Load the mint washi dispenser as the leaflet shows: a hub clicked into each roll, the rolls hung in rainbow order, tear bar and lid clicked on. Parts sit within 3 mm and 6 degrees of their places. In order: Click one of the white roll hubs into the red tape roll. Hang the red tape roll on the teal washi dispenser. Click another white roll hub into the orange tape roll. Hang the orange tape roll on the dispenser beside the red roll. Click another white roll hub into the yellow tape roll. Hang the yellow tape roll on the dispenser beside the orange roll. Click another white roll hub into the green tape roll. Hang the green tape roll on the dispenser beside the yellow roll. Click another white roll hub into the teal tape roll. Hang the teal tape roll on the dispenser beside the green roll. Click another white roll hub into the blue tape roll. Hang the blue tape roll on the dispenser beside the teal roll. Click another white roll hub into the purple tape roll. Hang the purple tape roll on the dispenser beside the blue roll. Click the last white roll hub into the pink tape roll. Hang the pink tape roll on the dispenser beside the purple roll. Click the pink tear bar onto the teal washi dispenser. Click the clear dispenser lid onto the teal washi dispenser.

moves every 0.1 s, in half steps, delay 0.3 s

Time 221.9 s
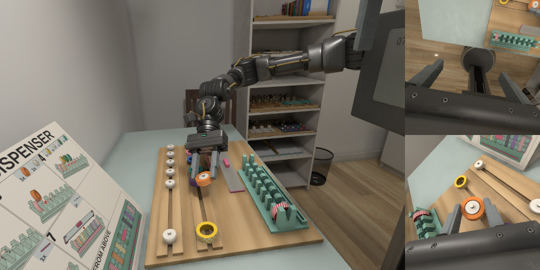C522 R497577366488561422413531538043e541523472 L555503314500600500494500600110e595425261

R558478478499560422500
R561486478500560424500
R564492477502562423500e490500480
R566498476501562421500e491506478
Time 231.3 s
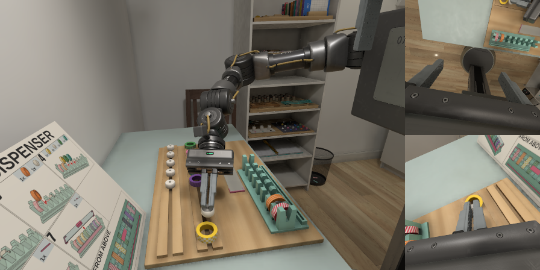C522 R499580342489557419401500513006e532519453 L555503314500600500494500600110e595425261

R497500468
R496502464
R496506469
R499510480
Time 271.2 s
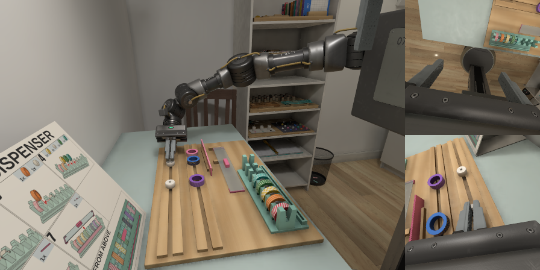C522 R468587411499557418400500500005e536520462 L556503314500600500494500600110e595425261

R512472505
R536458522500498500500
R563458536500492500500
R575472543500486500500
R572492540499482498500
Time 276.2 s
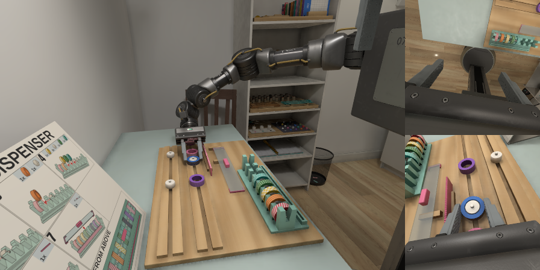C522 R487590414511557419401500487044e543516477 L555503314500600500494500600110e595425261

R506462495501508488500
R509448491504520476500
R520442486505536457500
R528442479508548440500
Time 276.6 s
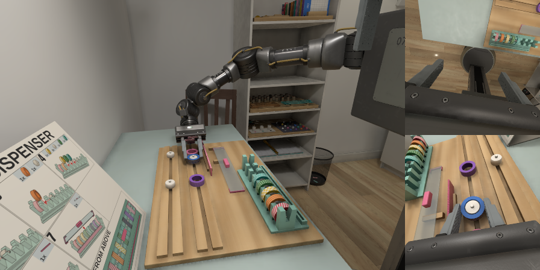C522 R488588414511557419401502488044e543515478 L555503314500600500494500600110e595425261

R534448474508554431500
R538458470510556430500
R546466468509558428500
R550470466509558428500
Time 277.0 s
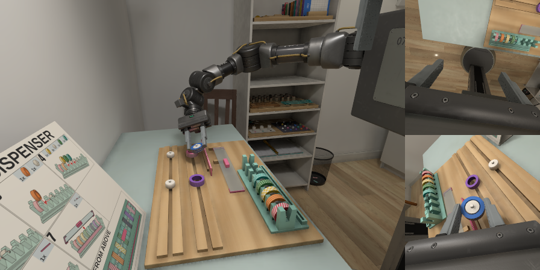C522 R492575410508558419408536517044e547510485 L556503314500600500494500600110e595425261

R552476465509558428500
R553482462509558428500
R555490461509558428500e509506509
R556494461509558428500e507502505
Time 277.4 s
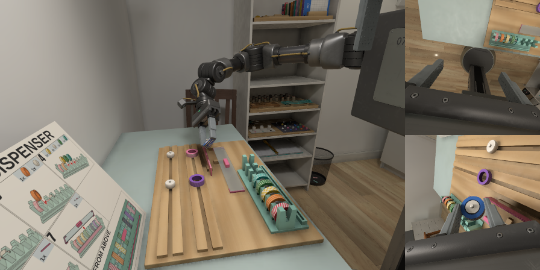C522 R502568403504561421454571553044e553511491 L555503314500600500494500600110e595425261

R557498462509558428500
R557502462508558427500
R559508461508558427500
R557514462509558428500
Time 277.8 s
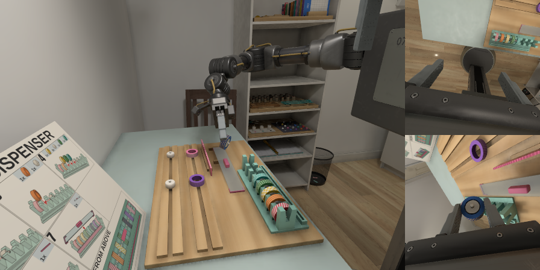C522 R514566395503565424520574564044e556513494 L555503314500600500494500600110e595425261

R556524465511558428500
R553530467510556430500
R541534475507550438500
R530536483506542450500e495520489
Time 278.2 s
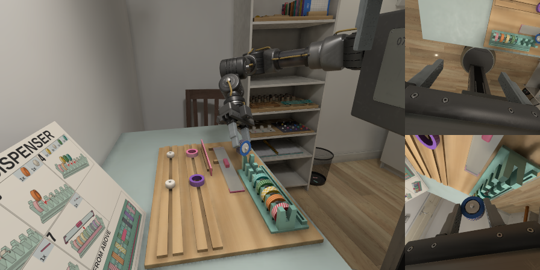C522 R527569387506567426578543546044e555517492 L555503314500600500494500600110e595425261

R513530491504526469500
R505520497502510486500
hold
R500502500500502500500
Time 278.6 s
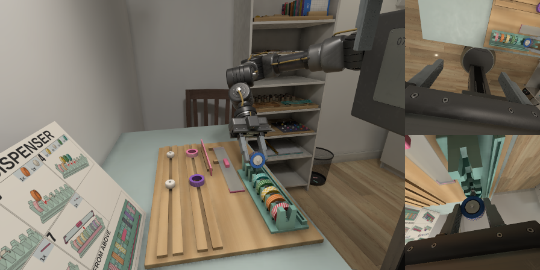C522 R534576382509568428599504516044e553522490 L555503314500600500494500600110e595425261

hold
hold
R500506500
R500512500
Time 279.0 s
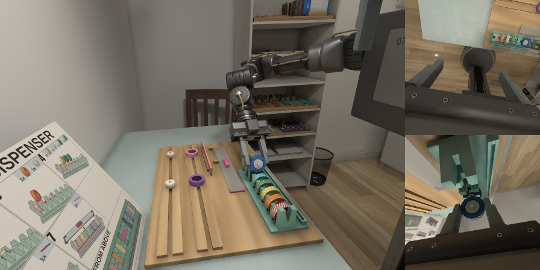C522 R535578382510568427599500513044e553523489 L555503314500600500494500600110e595425261

R499512503
R500506504
R500500504
R499500503
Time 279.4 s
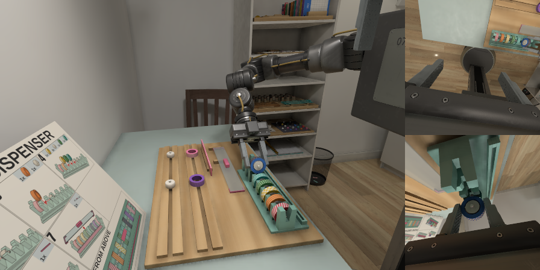C522 R535580382510568427599500513044e553524489 L555503314500600500494500600110e595425261

R500504500
R500508500
R500506500
hold
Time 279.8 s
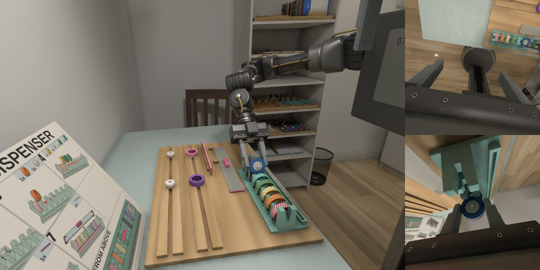C522 R535580383509568427599500513044e554525489 L556503314500600500494500600110e595425261

hold
hold
R502504499509500500500
R501508497516500501500
R501512497519500502500
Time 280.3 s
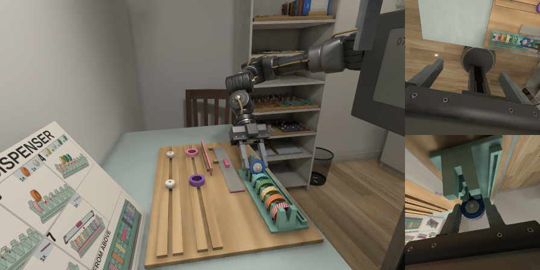C522 R535581383509568427599500513044e554525489 L555503314500600500494500600110e595425261

R501514497517500503500
R501518497515500504500
R499520498514500502500
R499518498512500501500
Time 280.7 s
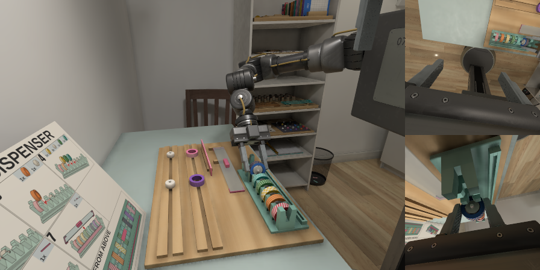C522 R535583382509576435599500513044e550523486 L555503314500600500494500600110e595425261

R500514500507500501510
R500508500503500501508
hold
hold
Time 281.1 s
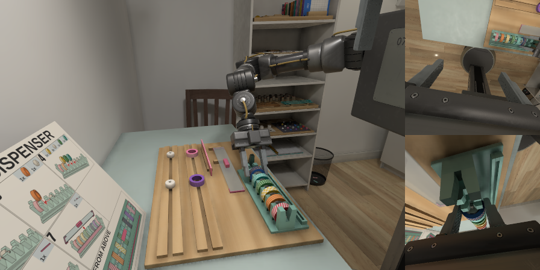C522 R535587382508581442599500513044e546523481 L555503314500600500494500600110e595425261

R500498500
R500488500
R497476499501498502500
R490456498501488511500
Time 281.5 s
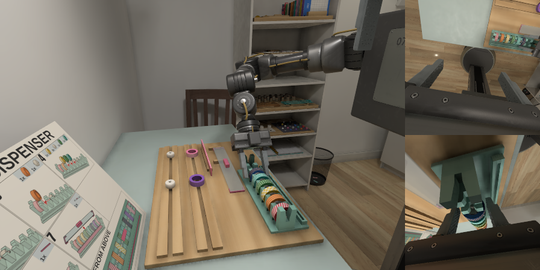C522 R535588382508582443599500513052e546523480 L555503314500600500494500600110e595425261

R479442499501476524500
R462436499499458543500
R445440498500442558500
R432450498500434567500e493458495
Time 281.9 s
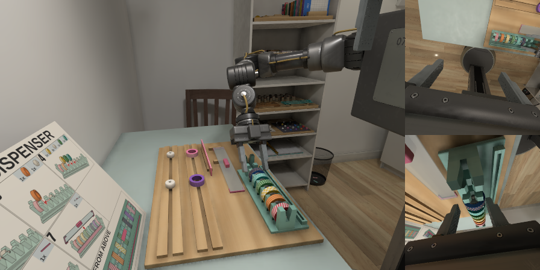C522 R533581382506582444598506519052e545520480 L555503314500600500494500600110e595425261

R425460497501432569500e496466496
R422470496501432569500e496478497
R419480496499432570500
R418486496499432570500
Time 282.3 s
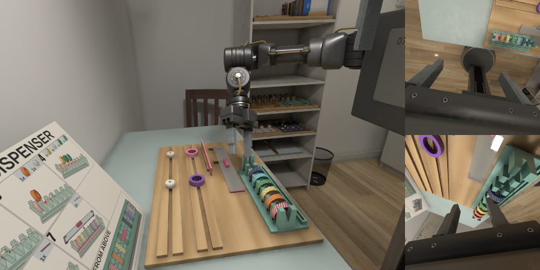C522 R521569382494582444570544557052e544510479 L556503314500600500494500600110e595425261

R419492498499432570500
R419500498499432570500
R418506496500432572500
R421512495500432572500e492508484
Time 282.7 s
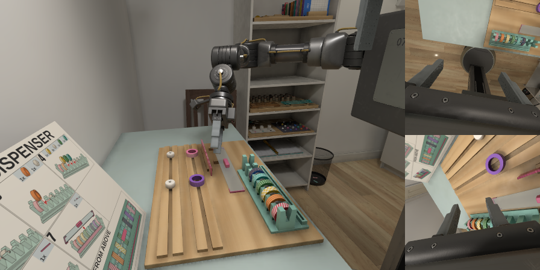C522 R503565381484576438506564577052e543508479 L556503314500600500494500600110e595425261

R425518497499430570500
R428528498499430570500
R434536497499434570500
R448540499500440563500
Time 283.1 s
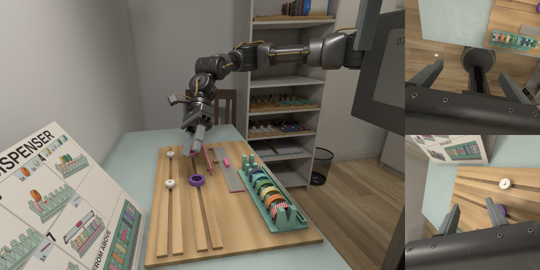C522 R486567380481567428438549561052e542510477 L555503314500600500494500600110e595425261

R464540500498452550500
R482532500500472531500
R494522501500488513500
R500512500
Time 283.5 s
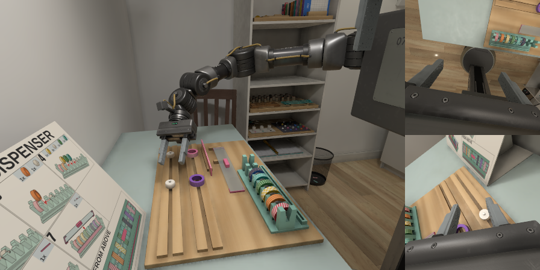C522 R473574380488559420403510522052e537513467 L555503314500600500494500600110e595425261

hold
hold
hold
R500508500500500500464
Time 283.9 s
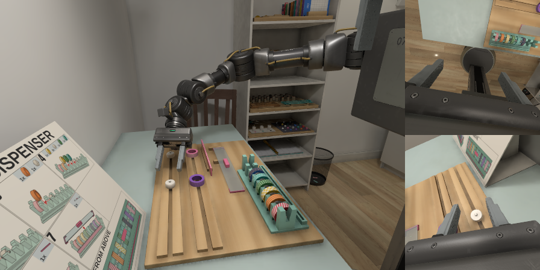C522 R472579380490557419401500513052e535516463 L556503314500600500494500600110e595425261

R500520500
R500530500
R500532500
R500528500
R500520500
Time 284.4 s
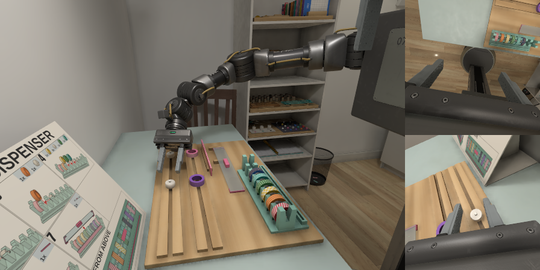C522 R472581380490557419401500513035e535517463 L556503314500600500494500600110e595425261

R500512500
R500506500
R500502500
hold
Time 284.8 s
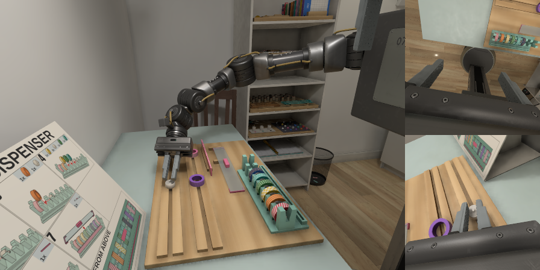C522 R472586379490557419401500513016e535521461 L555503314500600500494500600110e595425261

R502502499500500500484
hold
hold
hold
hold
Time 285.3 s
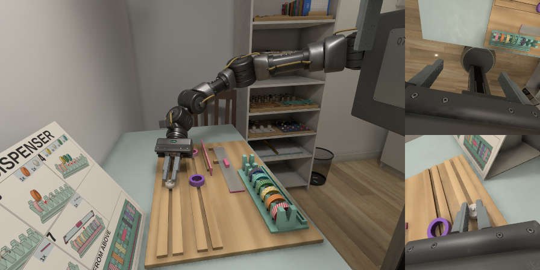C522 R472587379490557418401500513016e535521461 L556503314500600500494500600110e595425261

hold
R501500502
R504486503
R511470508
R540458522
R569460539
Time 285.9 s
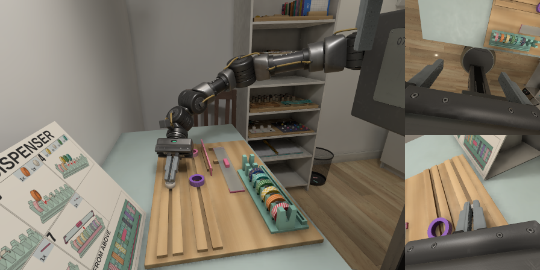C522 R472587380490557419401500513006e535521461 L555503314500600500494500600110e595425261

R579474546
R575492543
R555504529
R530508516
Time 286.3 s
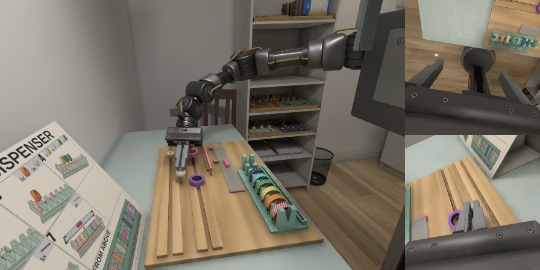C522 R482579385489557419401500513006e540516472 L555503314500600500494500600110e595425261

R514504506
hold
hold
hold
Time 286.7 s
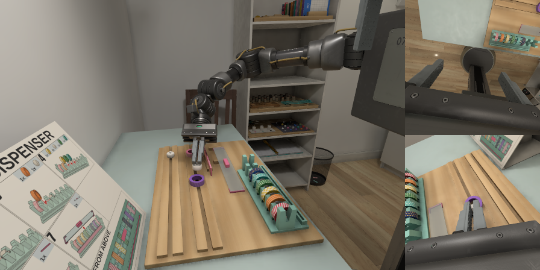C522 R492580391490557419401500513006e547516484 L555503314500600500494500600110e595425261

R498500483
R496502469
R496504464
R496506470
R497510481
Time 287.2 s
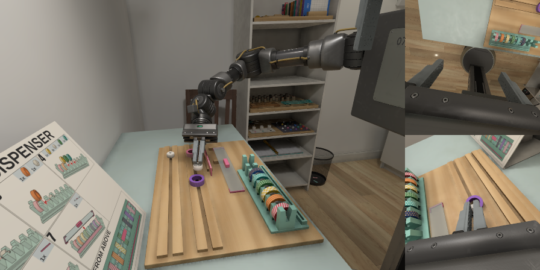C522 R492580390490557419401500513006e547516483 L556503314500600500494500600110e595425261

R498514492
R499518498
R500520500
R502524499
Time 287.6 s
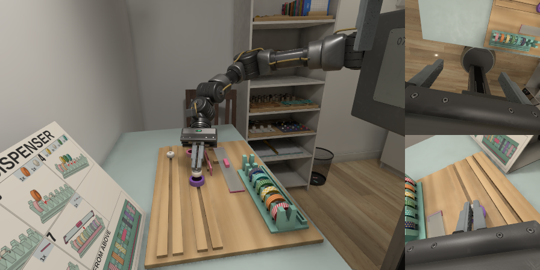C522 R491581384490557419401500513006e544518479 L555503314500600500494500600110e595425261

R502526499e496508493
R500524500
R499528503
hold
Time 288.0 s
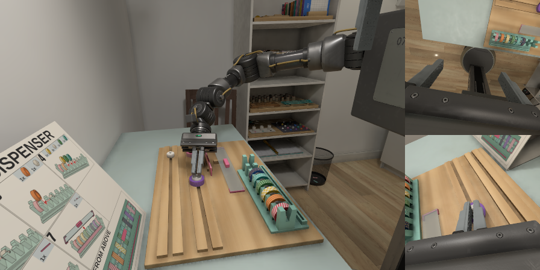C522 R491586383490557419401500513006e544520478 L555503314500600500494500600110e595425261

R498528501
hold
hold
R498512501
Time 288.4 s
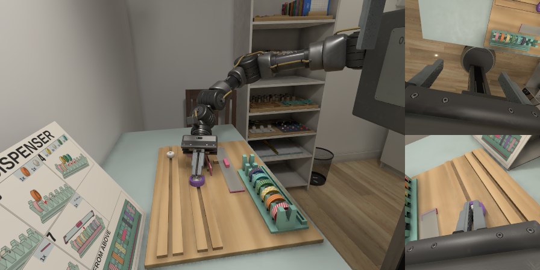C522 R491586383489555417401499512006e544521478 L556503314500600500494500600110e595425261

R499500503505502497540
R498496501504502498540
R500496500503500501540
R502496499503500501540
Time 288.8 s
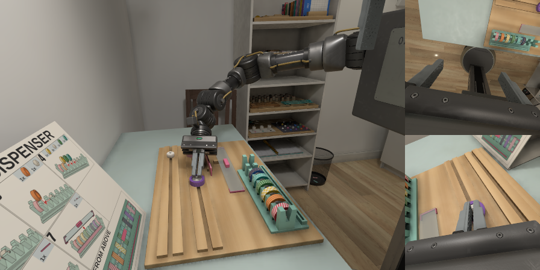C522 R491587383489556418401500512006e544521478 L556503314500600500494500600110e595425261

hold
R500500500500500500500
hold
hold
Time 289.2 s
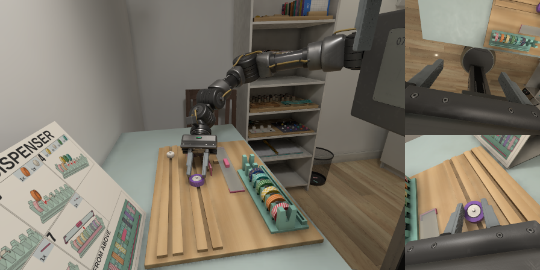C522 R491586383489557419401500513041e544520478 L555503314500600500494500600110e595425261

R501502502
R501512502
R500524500
R499522498
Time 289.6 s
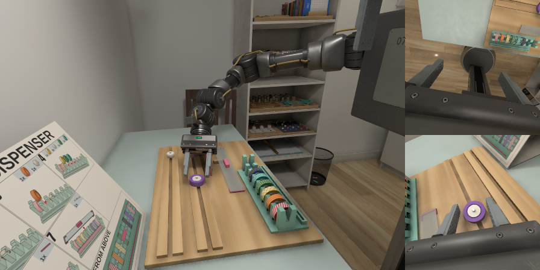C522 R491586383489557419401500513052e544520478 L555503314500600500494500600110e595425261

R500510500500500500478
hold
hold
hold
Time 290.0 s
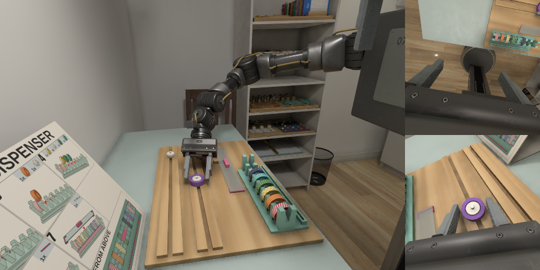C522 R491590383489557419401500513052e544522477 L555503314500600500494500600110e595425261

hold
hold
hold
R502492499
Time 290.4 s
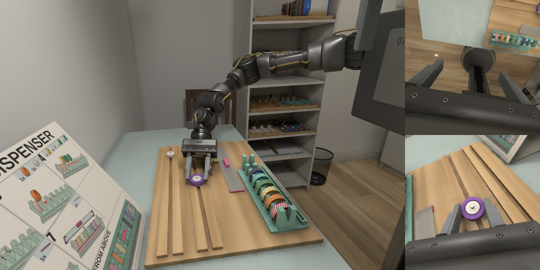C522 R491590383489557419401500513043e544522477 L555503314500600500494500600110e595425261

R502482499499502498500
R504464500500510487500
R507450501500520473500
R515444504501536453500
R524444504501552435500
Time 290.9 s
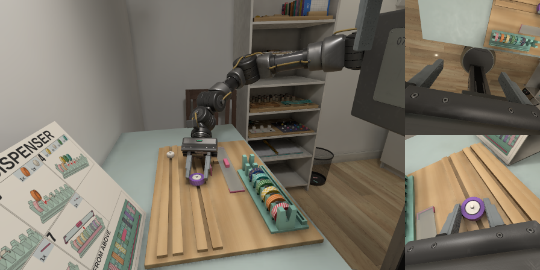C522 R491588383489557419401500514043e544521478 L555503314500600500494500600110e595425261

R531448504499560427500
R538454505500560424500
R545462509500560424500e508472516
R551468508500562424500
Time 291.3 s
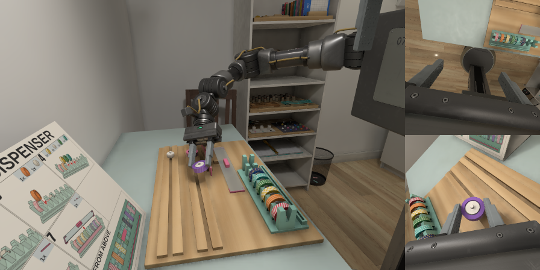C522 R494577384488561422413531538043e546516482 L555503314500600500494500600110e595425261

R555476508499562422500
R560482508499562422500
R563490509499560422500
R565498510499560422500
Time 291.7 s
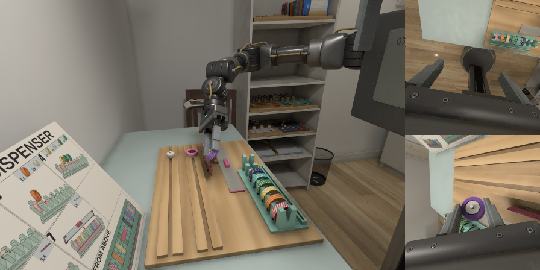C522 R504569386490568427467567567043e548511486 L555503314500600500494500600110e595425261

R565506510499560422500
R564514508499560422500e515508517
R562524507501560421500e517514516
R555532506500560424500
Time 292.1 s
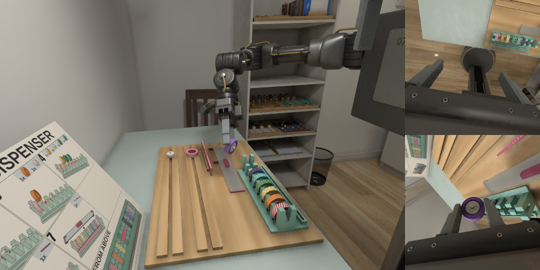C522 R517566388497571430539565565043e551511489 L555503314500600500494500600110e595425261

R540538504500554433500
R526538503499544445500
R513530503501526466500
R505518502500510487500
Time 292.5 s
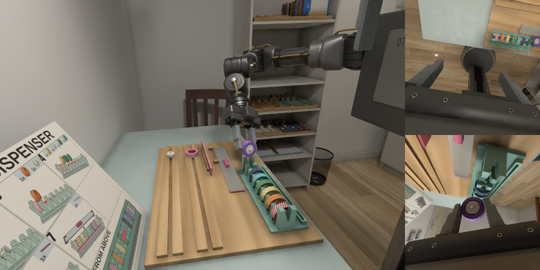C522 R530571389506571429590527534043e555515493 L556503314500600500494500600110e595425261

R502508499500504496500
hold
hold
hold
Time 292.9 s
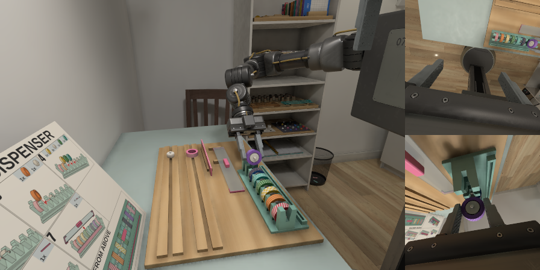C522 R534577390510568428599500514043e557520494 L555503314500600500494500600110e595425261

R500508500
R500516500
R499512503
R500506504
R500502504
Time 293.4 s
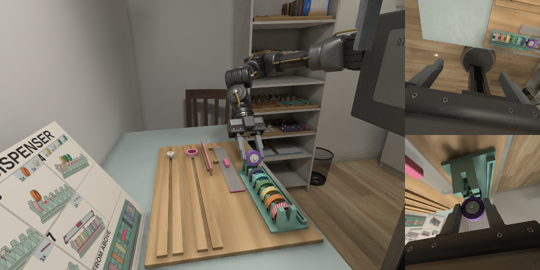C522 R534578390510568428599500513043e557521494 L555503314500600500494500600110e595425261

R500502504
R501504502
R502508499
hold
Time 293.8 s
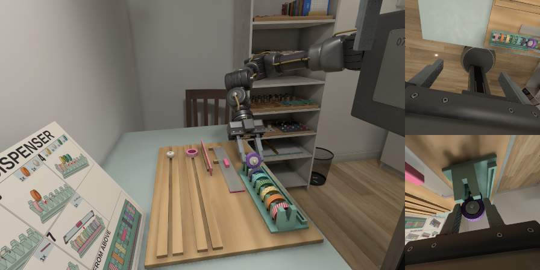C522 R534580390510568428599500513043e558522494 L555503314500600500494500600110e595425261

hold
hold
R499504498507500501500
R499508498514500502500
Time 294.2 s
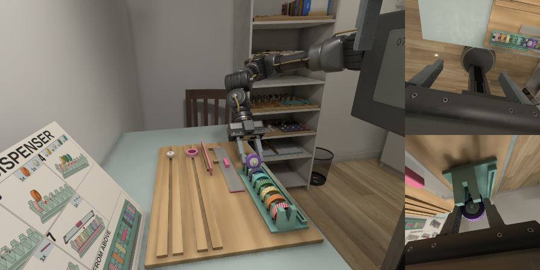C522 R534581391510568428599500513043e558522494 L555503314500600500494500600110e595425261

R500510496519500502500
R500514496519500502500
R501518497517500503500
R501522497514500502500
